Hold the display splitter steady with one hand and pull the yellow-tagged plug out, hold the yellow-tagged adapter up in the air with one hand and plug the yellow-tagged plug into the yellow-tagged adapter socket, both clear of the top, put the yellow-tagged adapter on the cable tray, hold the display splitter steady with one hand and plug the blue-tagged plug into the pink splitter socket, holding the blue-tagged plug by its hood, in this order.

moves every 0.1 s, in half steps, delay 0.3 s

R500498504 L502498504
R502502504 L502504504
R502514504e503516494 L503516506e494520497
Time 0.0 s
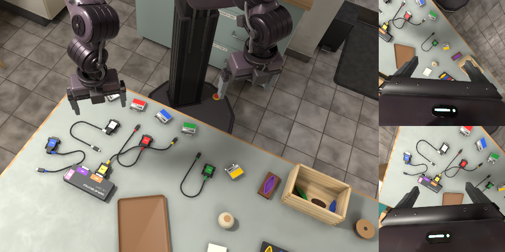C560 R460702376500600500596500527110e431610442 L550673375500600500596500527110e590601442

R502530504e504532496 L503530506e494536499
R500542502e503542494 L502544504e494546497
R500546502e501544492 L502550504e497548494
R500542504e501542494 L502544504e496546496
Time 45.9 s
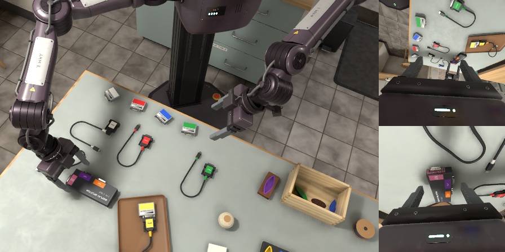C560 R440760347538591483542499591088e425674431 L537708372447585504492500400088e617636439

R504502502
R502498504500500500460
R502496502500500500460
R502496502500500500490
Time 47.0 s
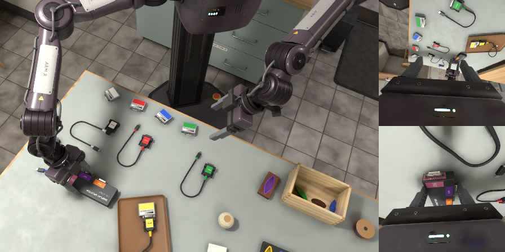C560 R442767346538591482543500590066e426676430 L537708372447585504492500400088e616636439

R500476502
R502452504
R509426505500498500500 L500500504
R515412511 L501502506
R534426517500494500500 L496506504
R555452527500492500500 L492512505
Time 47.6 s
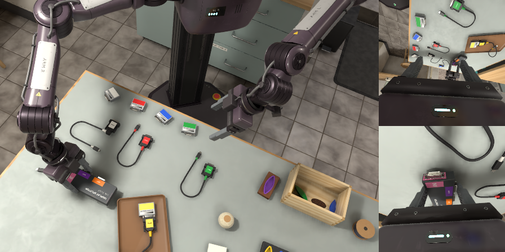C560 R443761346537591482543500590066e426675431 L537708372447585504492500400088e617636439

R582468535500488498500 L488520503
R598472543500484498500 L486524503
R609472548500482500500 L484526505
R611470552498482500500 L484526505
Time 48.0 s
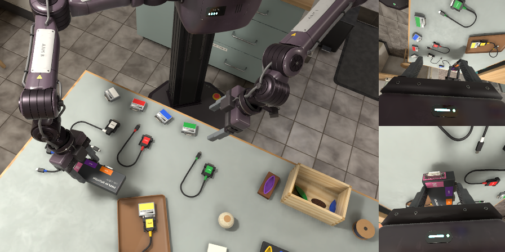C560 R451748350538591484538500592066e423673435 L535710372447585504492500400088e616637438

R611470552500482498500e504490496 L484526505
R611472552500482498500e509484485 L482528506
R611472550500482498500e516490474 L482528504
R607474548500482498500e517490470 L484526503
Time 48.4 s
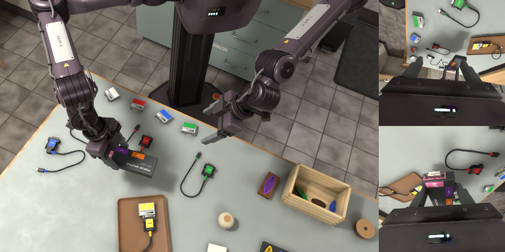C560 R475742360539591489526501597066e422673438 L532716373447585504492500400088e614640436

R590476542500484498500 L488522503
R571480534500488498500 L492516505
R548486524 L494510505
R527490514500496500500 L496504504
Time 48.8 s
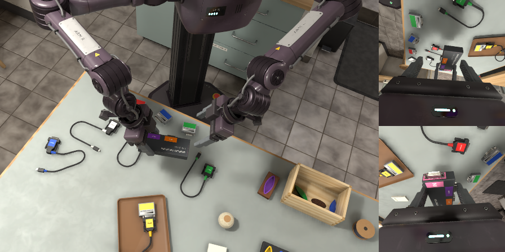C560 R500737371541591494511501599066e425669432 L527723373447585504492500400088e611644434

R511494507
hold
R502496502500500498500
hold
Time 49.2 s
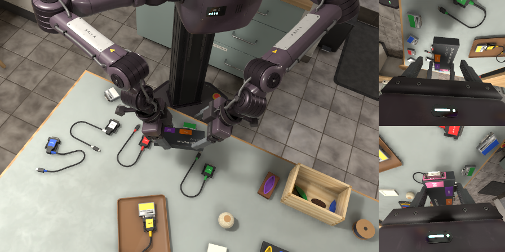C560 R507735374541591496507501600066e427669430 L526725373447585504492500400088e610645433

L502498502
hold
L498504504
L494512505
L488522503500500502500
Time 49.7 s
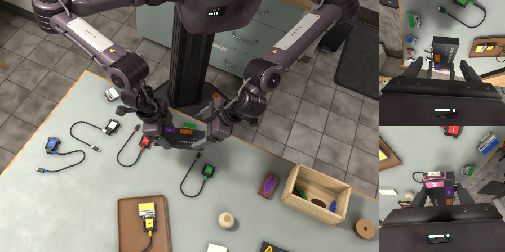C560 R508735374541591496507501600066e427669429 L526725373447585504492500400088e610645433

L482534502
L480540502
L482534502
L488522503500498500500
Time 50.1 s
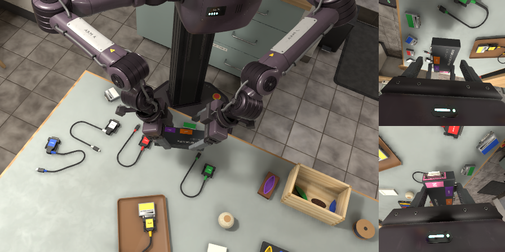C560 R508735374541591496507501600066e427669429 L524729373447584504492500400088e609647432

L496510504
hold
hold
L502498502498500502460
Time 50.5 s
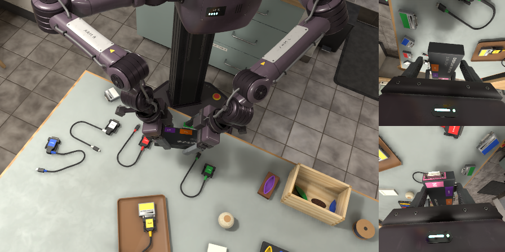C560 R507735374541591496508501600066e427669429 L520736373447584504493500400088e606652430

L500498502498500502460
L500500504500500500460
hold
L502498504500500500460
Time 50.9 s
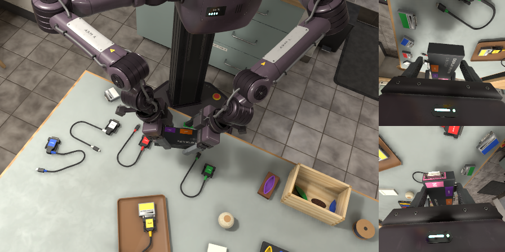C560 R507735374541591496507501600066e427669429 L520736373446584503493500400088e606652430

L502498504500500500460
L502498504500500500490
L502498504500500500490
L502498504500500500490
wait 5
R500498504500500500518
hold
hold
hold
hold
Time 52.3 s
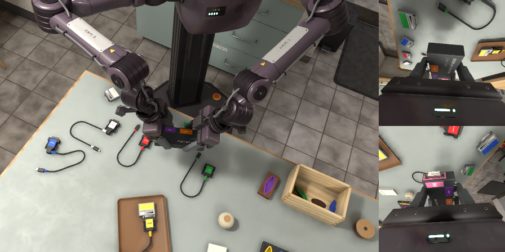C560 R508735374541591497507500600066e427669429 L520736373446584504493500400066e606652430

hold
hold
hold
R496488502
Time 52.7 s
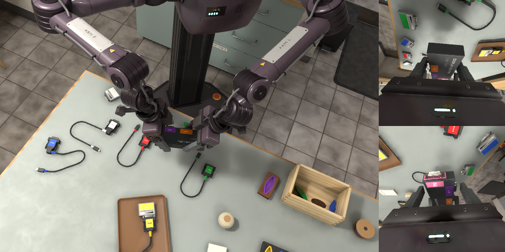C560 R507735374541591497507500600084e427669429 L520736373447584504493500400066e606652430

R486466503
R471446509500500500474 L500494504
R452436519500500498500 L499494506500498500500
R431448533500500496500 L495492509500496500500e496494502
R408480551499500494500 L491488513500492502500
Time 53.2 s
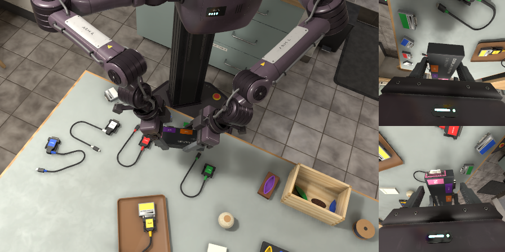C560 R505730374541591497507500600084e426668430 L520736373446584504493500400066e606652430

R416500552499500492500 L491486513498492500500
R449504535 L497488508
R475502516e492500523 L500492504500498502500
R485502509500498500500e495488514 Le498502498
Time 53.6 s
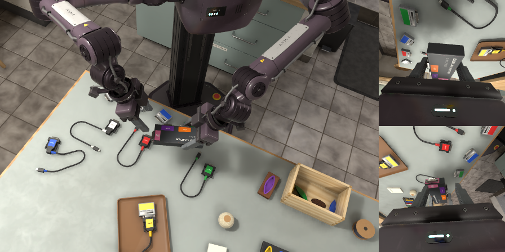C560 R488723382545589496508501600058e419672444 L519735374446584501497500400066e606651430

R485502511 L502496502500498502500
R481502514 L499494506500498500500
R479498514500500498500 L497492508500498500500
R481500514 L497494508500498500500
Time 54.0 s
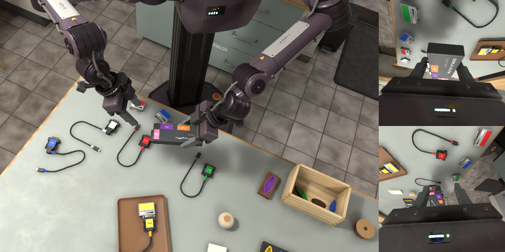C560 R482723385546588496507501600058e416674453 L519734375446584501499500400066e607650430

R483502514
R483500514500498498500 L500496504498498502500
R483500512e498492516 L500494504498496502500
R481500512e499490514
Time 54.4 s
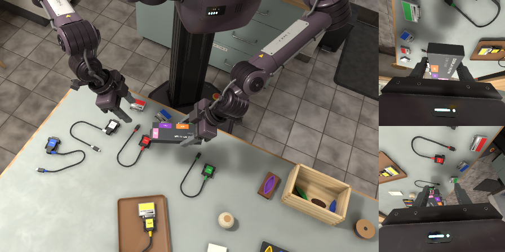C560 R477724388547588496507501600058e415674457 L517733376446584500501500400066e607649431

R481502516e497494514 L499494506500498500500
R481500514500500498500e499498514 L499494506
R481500512e499496512 L499494506500498500500
R479500514500498498500e497494514 L499494506
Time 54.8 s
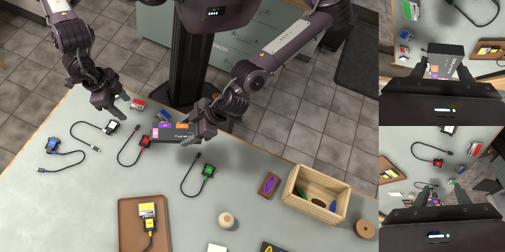C560 R473725391548587497506501600058e415673462 L517733376446584498503500400066e608649431

R443508531500494498500e498478538 L493488511500492502500
R393518554500488496500e502452560 L485482515500486502500
R373522562500482496500e508430545 L482478522500484500500
R378524553500480500500e513422513 L480478524500484500500
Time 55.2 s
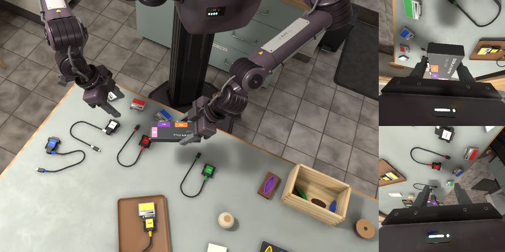C560 R468725393550587497504501600058e414672466 L516732377446584497505500400066e608649431

R391526540500474504500e516424476 L482478520500484500500
R402528529499470506500e517434450 L486478517500484500500
R413530518499466508500e518448434 L486478519500484500500
R421530511497462512500e519462426 L482478522500484502500
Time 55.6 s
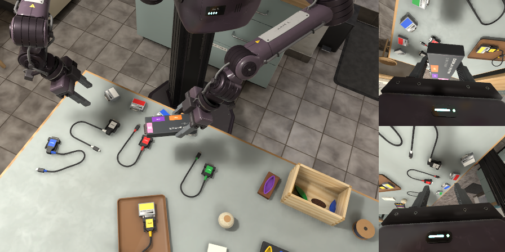C560 R441730405551586504491500600058e416658476 L512728381447584491517500401066e608647432

R432534500495458514500e521472424 L482478522500484502500
R443536489492454517500e523478424 L482478522500484500500
R454536478490448519500e520490434 L482478522500484500500
R463536467486444519500e513504447 L482478522500484500500
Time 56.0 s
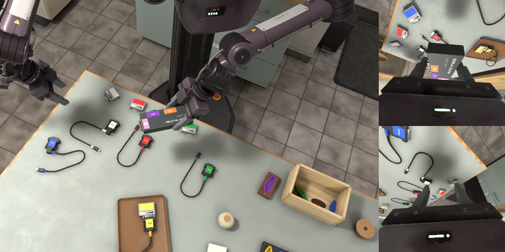C560 R421737408543589516465501594058e420646464 L508724384449584484530500405066e608644433

R474538454482442520500e510508457 L484478522500484500500
R483538443478438520500e509510463 L484478522498484500500
R496536434474438519500 L482478522498484502500
R505534429473440515500 L486482519500486500500
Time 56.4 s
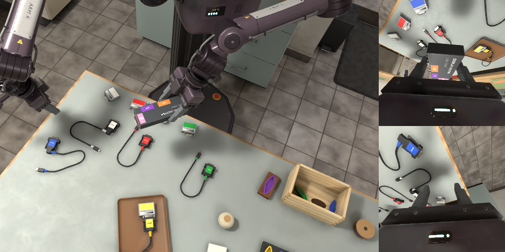C560 R411745401523595521431501572058e424643450 L504720388452585478542500409066e605642434

R512528437475448510500 L489482515500488500500
R514520453479462508500 L491488513500492502500
R511510471486478505500 L495492509500496502500
R507502489494490503500 L501494506500498500500
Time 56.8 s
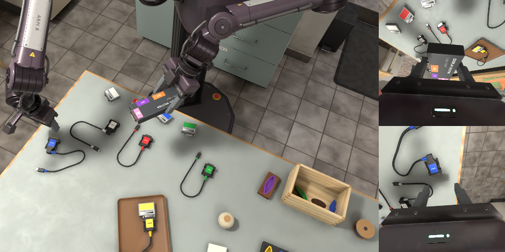C560 R410754386504599509406501533058e426644444 L500716392455585473552500414066e602639435

hold
hold
hold
hold
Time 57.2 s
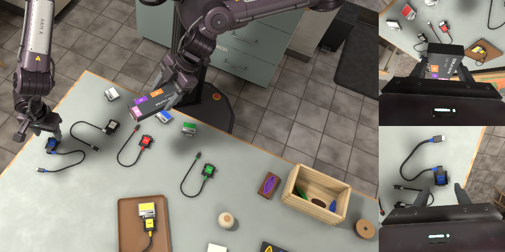C560 R412756380500600502402500519058e426645443 L499715393455585471555500416066e601639435

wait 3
R501506506
R503518506
R503534506
R502544504498500498500
R502544504
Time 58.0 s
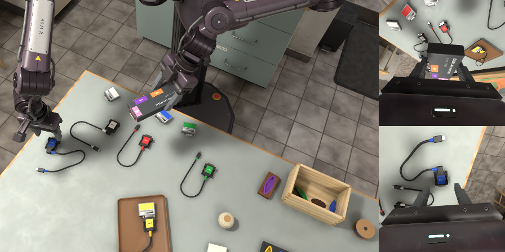C560 R412757380500600502402500519058e426646443 L499715393455585472554500416066e600639435

R503536506500500500460
R502520504500500500460
R502506504500500500460
hold
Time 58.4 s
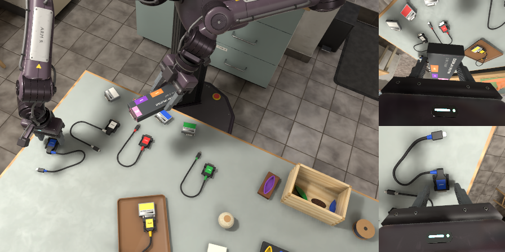C560 R412766381501600501402501519058e424652441 L499715393455585472555500416066e600639435

R503498506498500500460
R502498504498500500462
hold
hold
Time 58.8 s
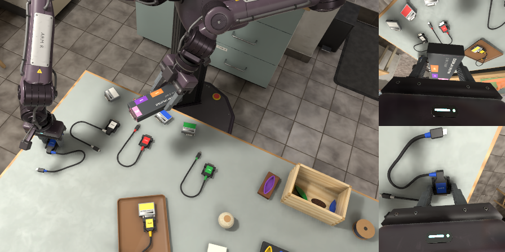C560 R412769381501600502402501519039e424654440 L499715393455585472555500416066e601639435

hold
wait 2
R502486504
R502470504
R500444504
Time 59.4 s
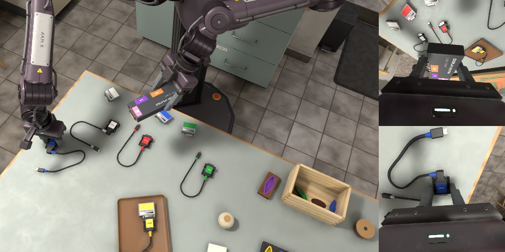C560 R412769381501600501402501519038e424654441 L499715393455585472554500416066e600639435

R501422506
R503398506 L502496504
R502384504
R500376504
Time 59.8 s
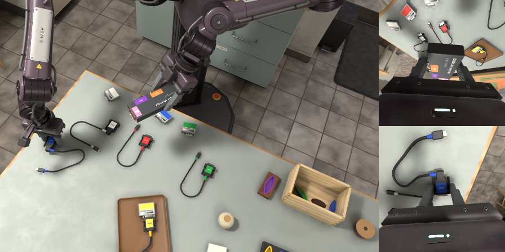C560 R412763381501600501402501519038e424650442 L499715393456585472554501416066e601639435

R502378504502500500500
R514390501502506500500
R532404495502514500500
R557430491500524500500
